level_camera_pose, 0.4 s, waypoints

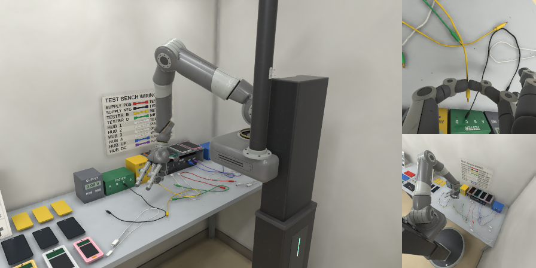R -212 639 1251, -14 96 -22, -41 -26 -87, 0, tips 0 -13 158, 30 111 167, 0 7 161, -30 111 167. Base. Camera 721, 0 30 96, 100 -1 0
R447660563486596478459474413000t500500500i500500500m500500500r500500500 B500500500

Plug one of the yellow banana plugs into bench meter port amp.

R436669580477596482436471429000t500506497i500495503m500490494r500494504
